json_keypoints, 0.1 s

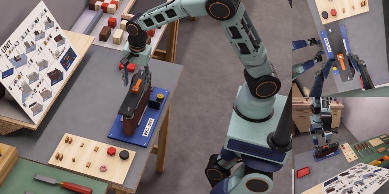R 487 -2 179, 1 0 -100, 100 0 1, 70. Base. Camera 96 1234 1400, 19 -68 -71, -95 -30 3
{"arm": {"points": [486.8, -2.1, 299.1, 442.5, -2.3, 178.9, 532.3, -2.1, 179.3]}, "base": [0.0, 0.0, 0.000]}

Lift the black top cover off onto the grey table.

{"arm": {"points": [487.7, -1.5, 277.1, 443.3, -1.8, 156.9, 533.1, -1.4, 157.3]}, "base": [-0.1, -0.1, 0.000]}
